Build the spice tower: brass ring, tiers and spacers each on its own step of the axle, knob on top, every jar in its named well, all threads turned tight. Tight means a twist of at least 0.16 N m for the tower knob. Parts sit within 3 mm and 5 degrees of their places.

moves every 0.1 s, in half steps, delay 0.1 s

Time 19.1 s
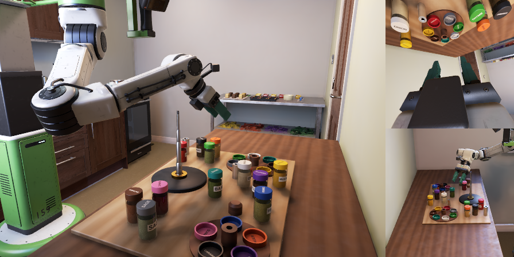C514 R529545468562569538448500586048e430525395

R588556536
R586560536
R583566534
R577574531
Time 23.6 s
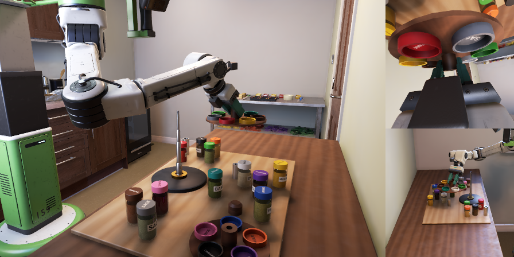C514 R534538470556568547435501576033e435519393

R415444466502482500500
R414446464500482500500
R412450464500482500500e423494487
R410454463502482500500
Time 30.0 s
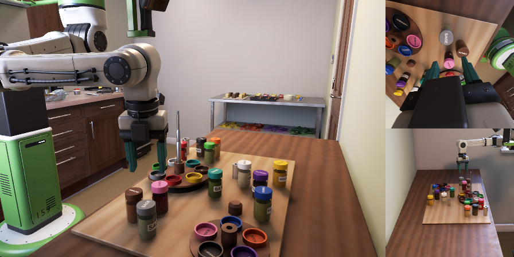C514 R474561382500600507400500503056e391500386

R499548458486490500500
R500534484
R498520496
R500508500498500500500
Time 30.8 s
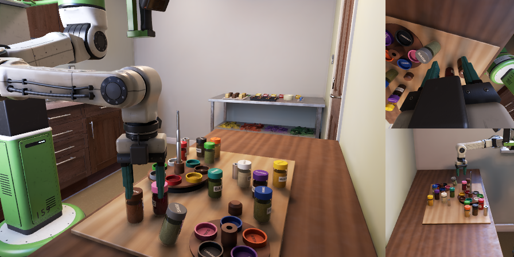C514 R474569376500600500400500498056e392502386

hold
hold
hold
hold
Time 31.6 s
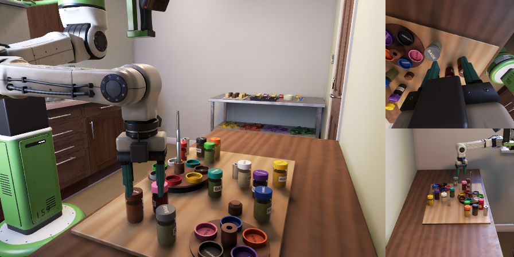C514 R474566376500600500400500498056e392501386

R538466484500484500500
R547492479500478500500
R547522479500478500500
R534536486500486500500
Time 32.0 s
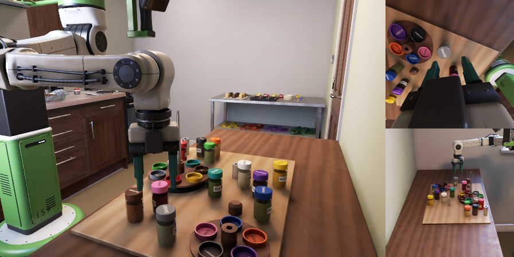C514 R483564372500600500401500484056e401499384

R515532494500494500500
R502520498
R500508498
hold
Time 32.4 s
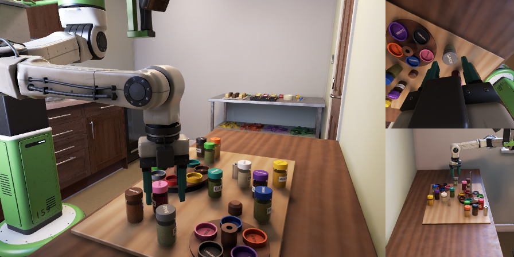C514 R485569371500600500402500481056e404502384

hold
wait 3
R498510502
R498524502
R500542500
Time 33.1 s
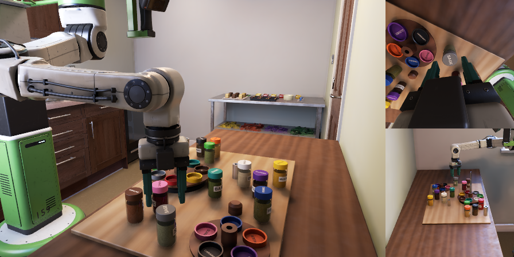C514 R485571371500600500402500481056e404503385

R500554500
R500560500
R500558500e505536511
R500544500
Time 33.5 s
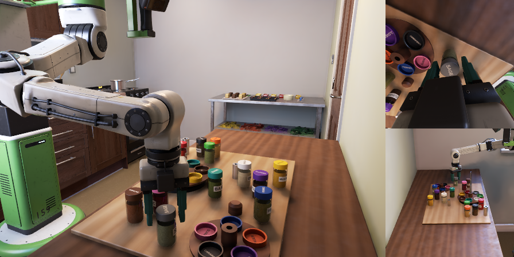C514 R485585371500600500402500481056e405509386

R500530502500500500477
R500516502
R500510500
hold
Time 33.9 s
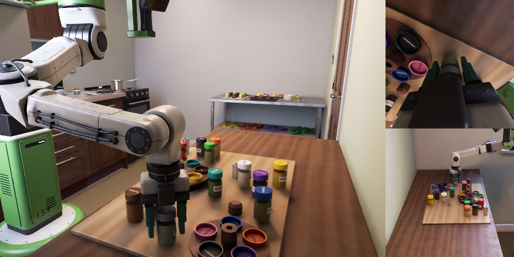C514 R485588371500600500402500481042e406512387

hold
hold
R500486500
R500470502
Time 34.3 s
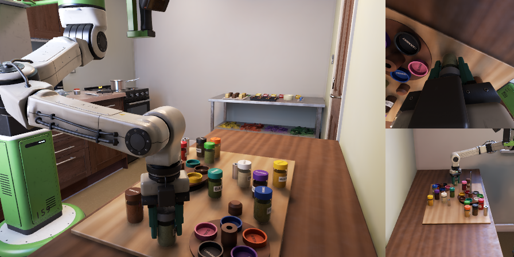C514 R485586371500600500402500481041e406512387

R499444506
R496424516500498500500
R492416537500494500500
R487426561500490500500e474470495
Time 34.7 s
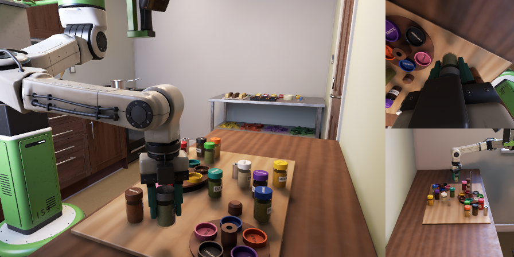C514 R484571377500600500402500479041e403504385

R485442581500488500500e476484499
R481458590502488500500
R481470596502486500500
R480478600502486500500
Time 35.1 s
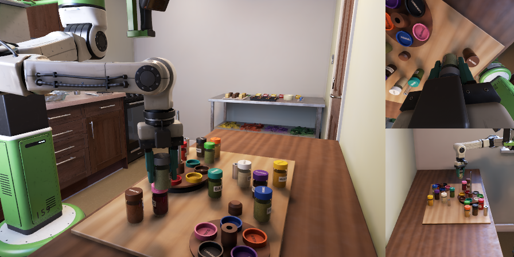C514 R480563396500600500405500469041e398501385

R480486602500486500500
R480490600500484500500
R480494600502484502500e514510500
R478500602502486502500e522518501
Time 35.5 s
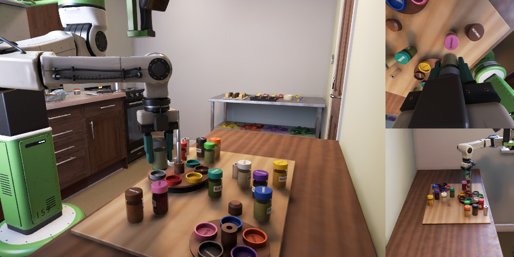C514 R475561418500600500409500459041e399501385

R480510602500486500500e528522501
R481520596500486500500
R485538581502488500500
R488550565502490500500
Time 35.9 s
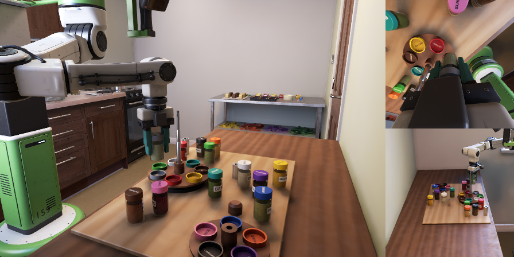C514 R472566435500600500413500451041e406507386

R491544539
R496530516500498500500
R500516502
R500508500
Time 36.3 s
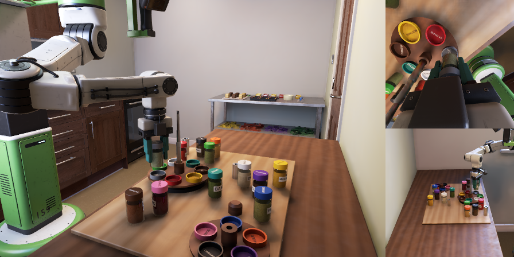C514 R471573440500600500414500449041e408511387

hold
hold
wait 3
R500510500e498512504
R500522498
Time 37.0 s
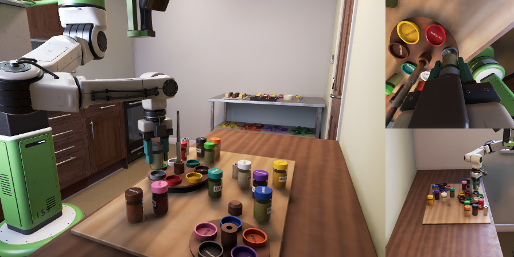C514 R471574440500600500414500449041e407512387

R500526500
R500524500
R500520500
R500516500500500500515
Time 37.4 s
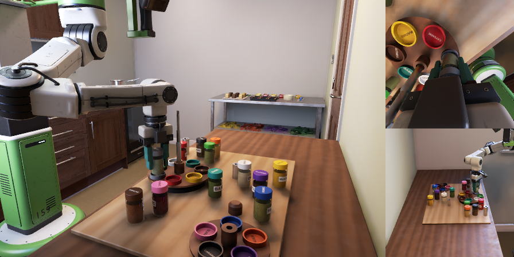C514 R471579440500600500414500449041e407515388

R500508500
hold
hold
hold
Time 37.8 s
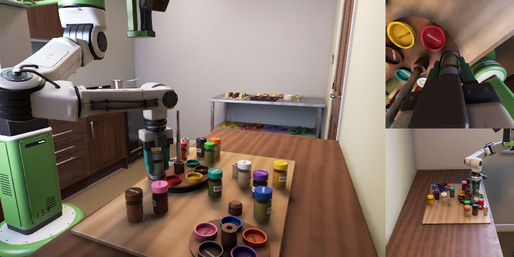C514 R471581440500600500414500449056e407515388

hold
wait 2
R500484500
R500464500
R500434498e505472491
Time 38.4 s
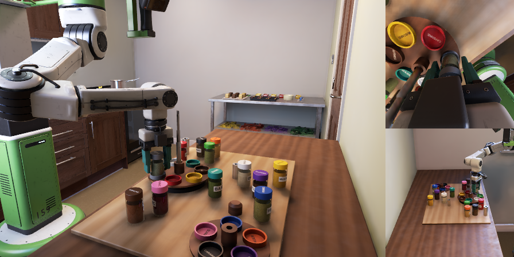C514 R471577440500600500414500449056e407513388

R505410493500498500500e508460487
R515406472500490500500e506444483
R532416449500482500500e506438483
R554438436500474500500e519446488
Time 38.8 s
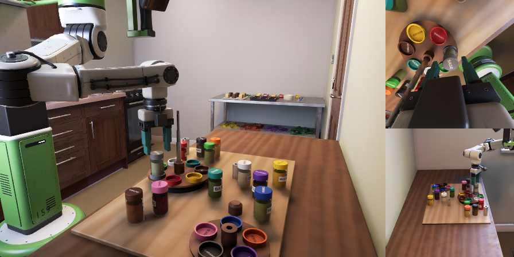C514 R474559434500600500418500443056e408502384

R574462434500470500500e535460492
R593484442500468500500e559476497
R603496460500466500500e580488503
R609510476500466500500
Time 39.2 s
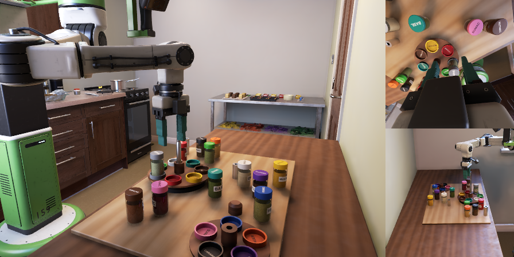C514 R493554423500600501433500425056e420496384

R606526488498468498500
R593548497498474498500
R572564502498480500500
R542558503498488500500
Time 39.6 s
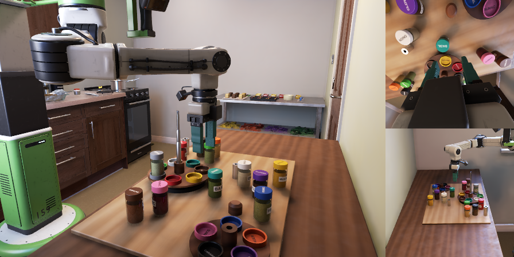C514 R511561421500600500448500415056e438499388

R516542502
R502524500500498498500
R500510500
R500502500
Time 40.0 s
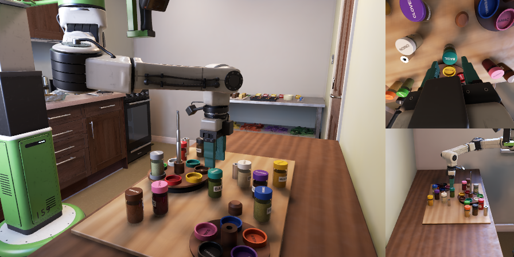C514 R515569421500600500452500413056e439502389

hold
hold
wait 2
R500512500
R500526500
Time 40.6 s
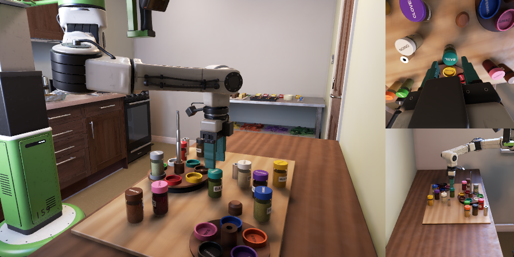C514 R515570421500600500452500413056e439502389

R500542500
R500554500e499536510
R500560500
R500560500
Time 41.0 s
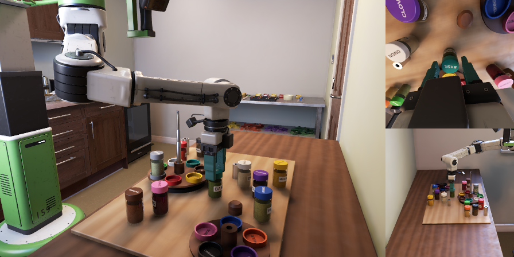C514 R515582421500600500452500413056e439509391

R500546500
R500530500500500500477
R498516500
R498508500
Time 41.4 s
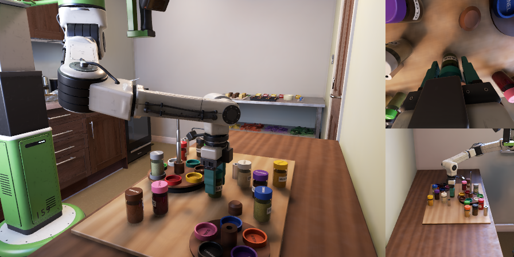C514 R515588421500600500452500412053e440512392

R500502500
hold
hold
R500486500
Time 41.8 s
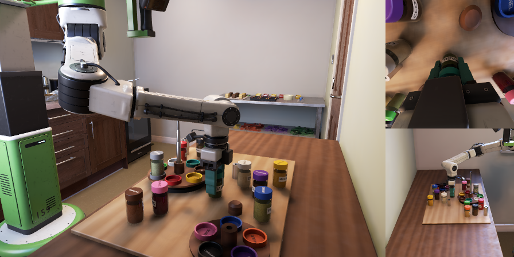C514 R515588421500600500452500413041e440512392

R500466500
R499438506500500500490
R500416516500500500500
R504412539e519464496
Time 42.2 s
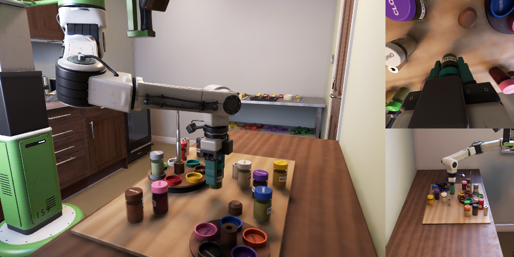C514 R515577423500600500451500413041e440506390

R505420563
R502440585
R497456596
R486474603
